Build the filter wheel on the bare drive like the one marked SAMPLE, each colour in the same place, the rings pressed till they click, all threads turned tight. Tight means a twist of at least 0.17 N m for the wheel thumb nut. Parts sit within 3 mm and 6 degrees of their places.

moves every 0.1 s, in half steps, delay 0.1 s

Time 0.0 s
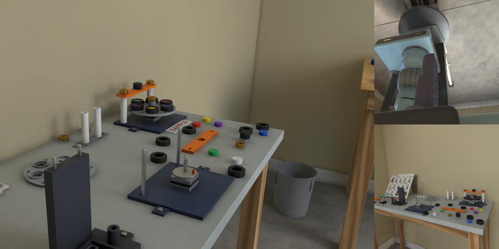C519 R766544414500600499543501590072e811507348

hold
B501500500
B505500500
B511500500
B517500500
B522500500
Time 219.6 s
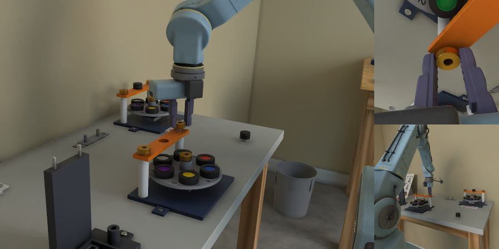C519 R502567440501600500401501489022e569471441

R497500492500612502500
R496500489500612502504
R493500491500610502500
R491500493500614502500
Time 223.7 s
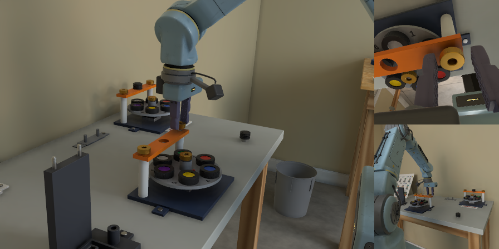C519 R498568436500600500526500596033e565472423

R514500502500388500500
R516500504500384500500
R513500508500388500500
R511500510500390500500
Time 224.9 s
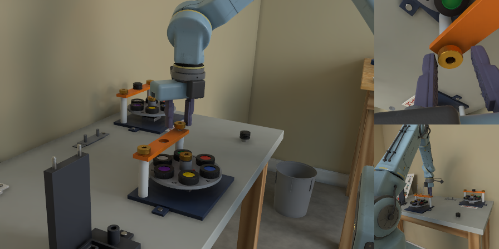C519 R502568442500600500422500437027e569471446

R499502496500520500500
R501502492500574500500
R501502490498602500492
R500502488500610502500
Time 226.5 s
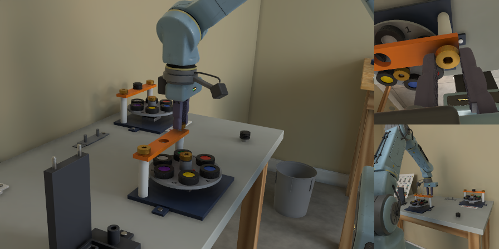C519 R498568437501600499566500575022e563474417

R490500511502618502500
R494500513502618502500
R496500514500616502500
R500500512500618502500
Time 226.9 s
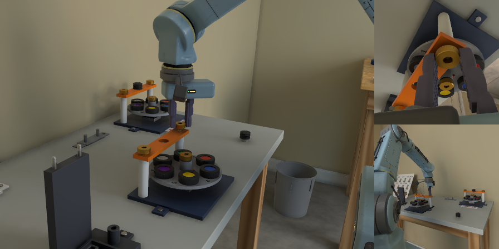C519 R497568439501600500600499507022e561478409

R502500512502618502500
R504500511502616502500
R507500509502616502500
R509500505502616502500e489532448
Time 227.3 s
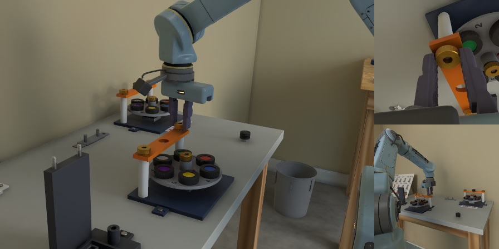C519 R497568441501600499569499427022e558483401

R508500503502598502500e491530452
R504500501502552502500
hold
hold
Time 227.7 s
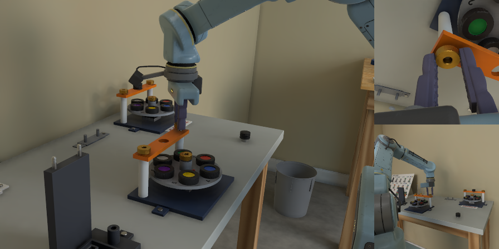C519 R499568442500600500519500402022e557487395

R500500500500500500511
R498500502500492500500
R493500503500450498500
R488500500500408498500
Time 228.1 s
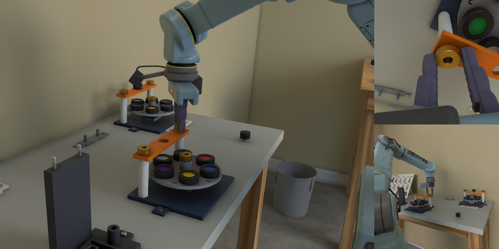C519 R498568442500600500535500406033e557485397

R486498496500390500500
R489500490500388500500
R492500489500386500500
R494500487500384498500
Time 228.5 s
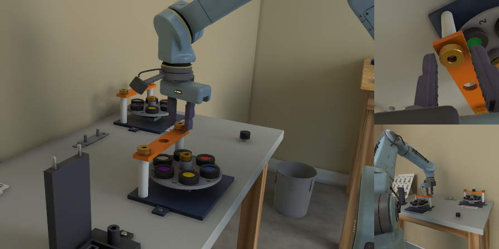C519 R496568441500600500589500455033e559480407

R498500486500386498500
R502500484500384500500
R506500487500386500500e514482528
R508500487500386498500
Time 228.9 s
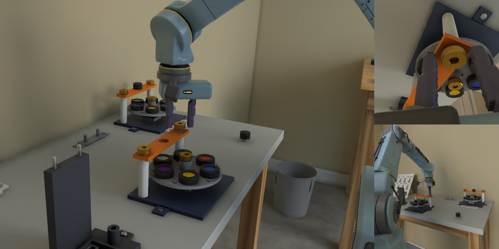C519 R496568438500600500587500550033e562476415

R510500487500384498500
R513500494500386500500
R515500496500386500500
R514500498500384498500
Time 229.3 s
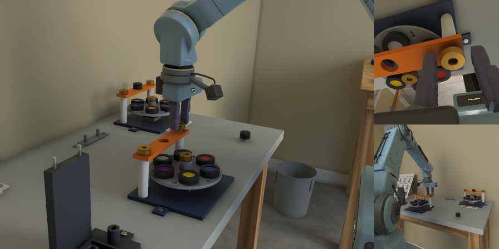C519 R498568436500600500527500596033e565472423

R514500500500386500500
R516500504500386500500
R515500508500384500500
R511500510500388500500e511494532
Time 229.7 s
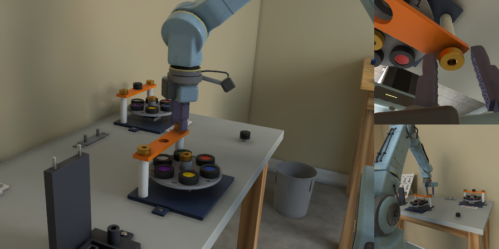C519 R502568437500600500443500582033e568470432

R508500511500388500500
R506500513500392500500
R504500517500390500500
R500502514500390498500
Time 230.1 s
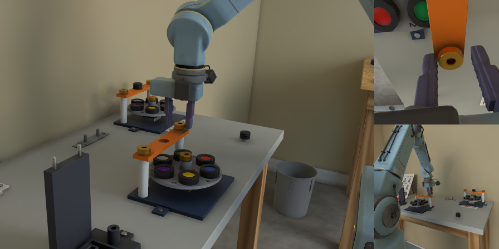C519 R503568439500600500401500511033e570470440

R496502512500390498500
R490500511500392500484
R491498507500426502500
R494500501500470500500
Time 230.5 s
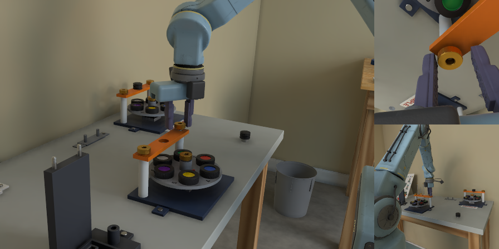C519 R502568442500600500426500433024e569472447

R501500496500526500500
R503500490500578500500
R502500488500604500491
R500500488500610502500e496494455
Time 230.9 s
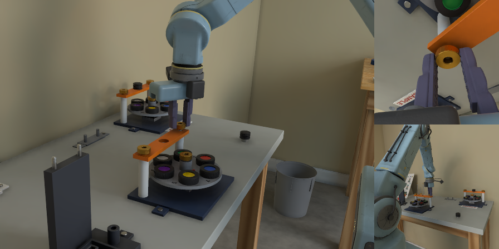C519 R502568441500600500404500473023e569471443

R498500488500610502500
R494500487500610502500
R492500489500614502500
R489500490500612502500
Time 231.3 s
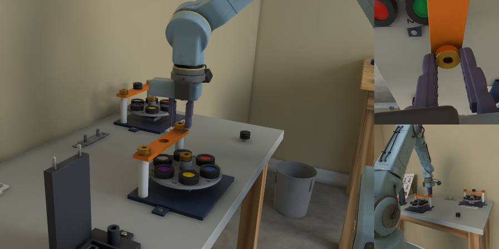C519 R502568439501600500411501545022e568470434

R487500492500614502500
R485500494500616502500
R484500496502618502500
R484500500502614502500
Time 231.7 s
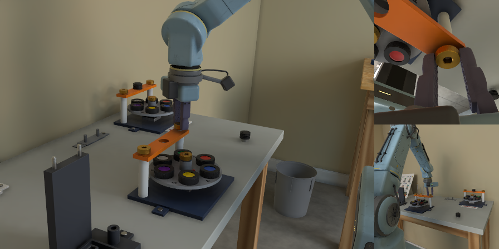C519 R500568437501600500488501599022e566471426

R483500504502614502500e486512456
R485500506502618502500
R487500508502614502500
R488500510502616502500
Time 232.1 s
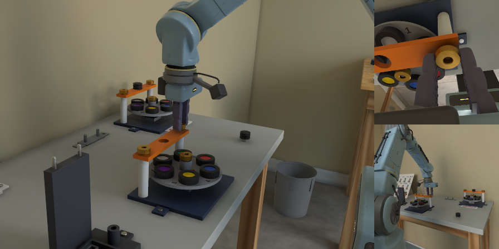C519 R498568437501600499568500573022e563474417

R490500513502618502500
R494500513502618502500
R496500514502616502500
R500500514502618502500
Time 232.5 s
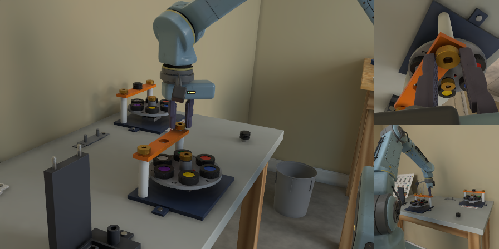C519 R497568439500600499600500505022e561478409

R502498512502618502500e487524454
R504498511502616502500e487526452
R507498509502616502500e489528452
R509498505500614502500e489530452
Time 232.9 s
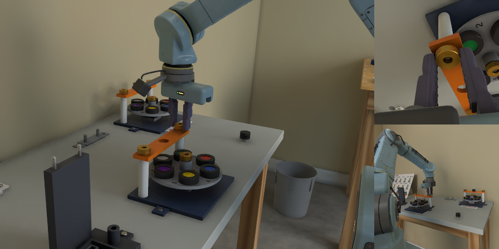C519 R497568441501600500567499426022e558483400

R508498503502594502500e492526460
R504498501502546502500
hold
hold
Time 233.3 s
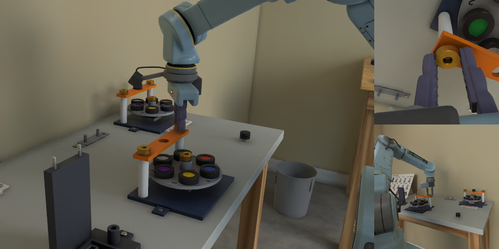C519 R499569442500600500519500402022e557487395

R500498500500500500511
R498498502500492500500
R493500503500450500500
R490502501500406498500
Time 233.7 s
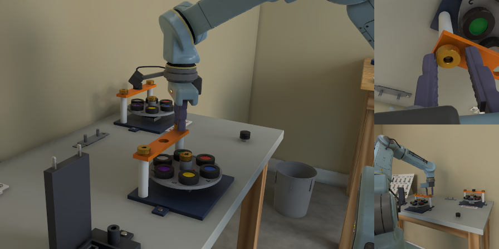C519 R498568443500600500534500406034e557485397

R488500496500388498500
R489500490500384500500
R492500489500384500500
R494498487500384498500
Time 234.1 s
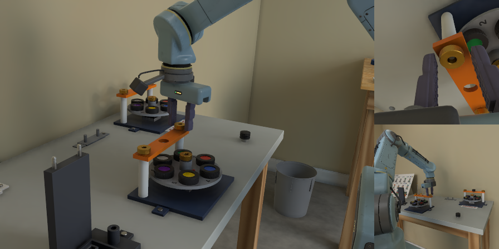C519 R496569441500600500590500455034e559480407

R498500484500386498500
R502500484500386500500
R506500487500388500500e512484528
R508500487500388498500
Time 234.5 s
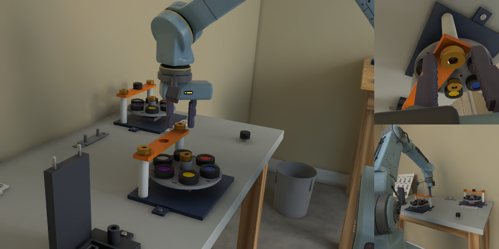C519 R496568438500600500591500541034e562476415

R510500487500386498500
R513500494500386498500
R515500496500384500500
R515500496500384500500
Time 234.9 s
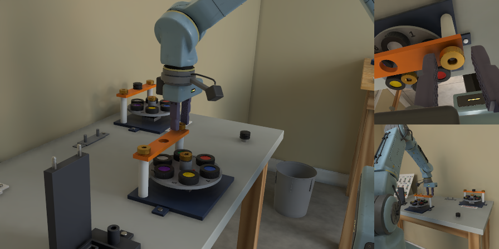C519 R498568436500600500527500596034e565472423

R514500502500388500500
R514500504500386498500
R513500508500384498500
R513500510500386500500
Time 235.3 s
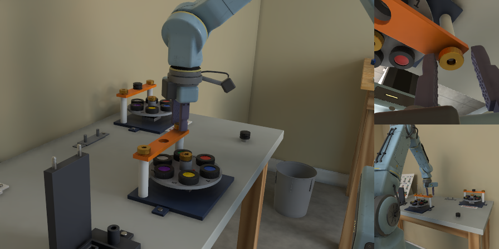C519 R502568436501600500443500582034e568470432

R508500511500390500500e510496532
R506500513500392500500
R502502512500392500500
R500500516500390500500
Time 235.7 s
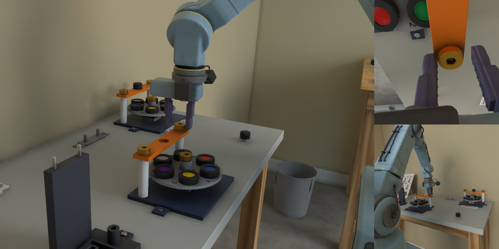C519 R503568440500600500400500500034e569470440

R496500514500392500500
R492500511500394500484
R491500507500424500500
R494500501
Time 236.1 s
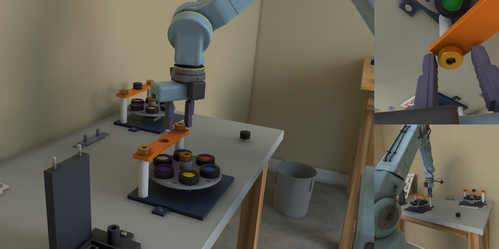C519 R502568442500600500423500436030e569472447

R499500494500528500500
R503500492500578500493
R503500490500602500500
R502500488500610500500
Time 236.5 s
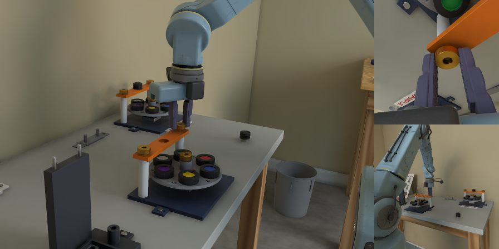C519 R502568441500600500407500462021e569471443

R500500488500612500500e494494455
R496500487500610500500e494496455
R494500489500610502500e494500459
R491500491500614502500
